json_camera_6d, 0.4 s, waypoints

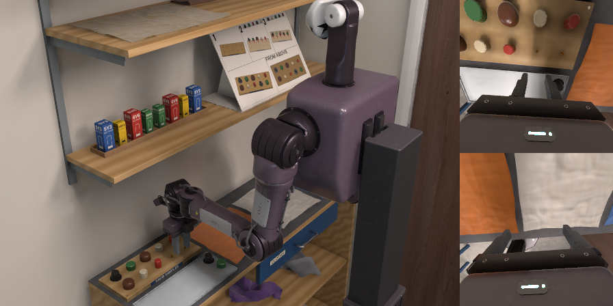R 190 156 1995, 1 89 45, 65 -35 68, 110. L -156 304 1764, 1 89 45, 64 -36 68, 36. Base. Camera 1966, -1 -89 -45
{"right": {"position": [0.190, 0.156, 1.995], "rotation": [-0.764, -0.281, 0.581, 0.645, -0.352, 0.678], "gripper": 0.110}, "left": {"position": [-0.156, 0.304, 1.764], "rotation": [-0.767, -0.284, 0.575, 0.641, -0.355, 0.680], "gripper": 0.036}, "base": [0.000, 0.000, 0.000]}

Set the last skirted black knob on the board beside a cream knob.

{"right": {"position": [0.190, 0.156, 1.995], "rotation": [-0.764, -0.281, 0.581, 0.645, -0.353, 0.678], "gripper": 0.110}, "left": {"position": [-0.082, 0.303, 1.785], "rotation": [-0.767, -0.282, 0.577, 0.642, -0.357, 0.679], "gripper": 0.036}, "base": [0.000, 0.000, 0.000]}
